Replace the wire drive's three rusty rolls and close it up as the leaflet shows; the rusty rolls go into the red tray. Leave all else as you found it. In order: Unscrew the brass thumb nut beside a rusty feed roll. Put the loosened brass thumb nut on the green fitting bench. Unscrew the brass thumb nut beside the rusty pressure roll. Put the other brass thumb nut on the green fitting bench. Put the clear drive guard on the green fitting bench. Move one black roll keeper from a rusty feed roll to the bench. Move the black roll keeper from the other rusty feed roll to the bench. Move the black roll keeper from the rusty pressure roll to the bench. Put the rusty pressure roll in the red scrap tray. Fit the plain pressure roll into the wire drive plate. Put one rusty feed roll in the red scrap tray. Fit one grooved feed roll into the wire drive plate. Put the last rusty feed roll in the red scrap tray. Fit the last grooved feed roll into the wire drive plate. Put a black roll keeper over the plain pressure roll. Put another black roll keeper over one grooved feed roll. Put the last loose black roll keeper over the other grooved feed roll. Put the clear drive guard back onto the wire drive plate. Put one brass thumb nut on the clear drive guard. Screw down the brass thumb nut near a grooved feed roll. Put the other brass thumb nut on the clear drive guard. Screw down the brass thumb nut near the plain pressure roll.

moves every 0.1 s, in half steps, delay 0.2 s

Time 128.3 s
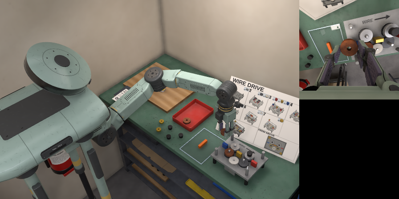C541 R557793520501600500550499414042e481745569

R451522601
R452524603
R452528600
R451530601
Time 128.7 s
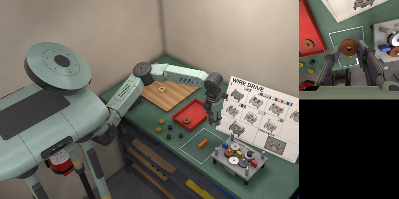C541 R546797543501600500550499414042e466748584

R453532598
R455536597e437528537
R456542595e438530533
R459544587e443528527
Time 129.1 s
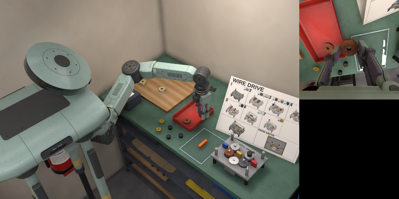C541 R536804564501600499550499414042e451751594

R469544564e458526519
R482538535
R494522513
R499508504
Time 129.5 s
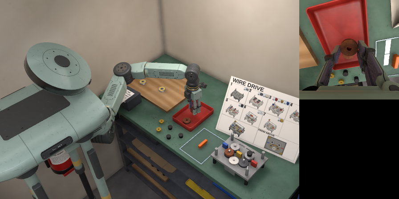C541 R527813581500600499550499414042e439758600

hold
hold
R500522500
R500544500
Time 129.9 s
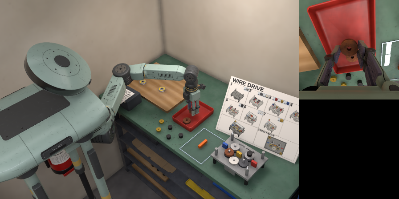C541 R527816583500600500550500414042e438759601

R500548500
R500534500500500500515
R500520500500500500513
hold
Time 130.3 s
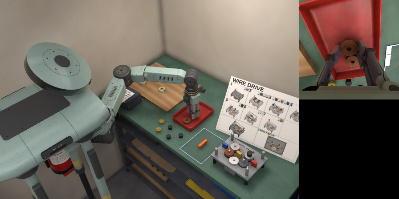C541 R527823583500600500550500414042e438763601

hold
hold
hold
hold
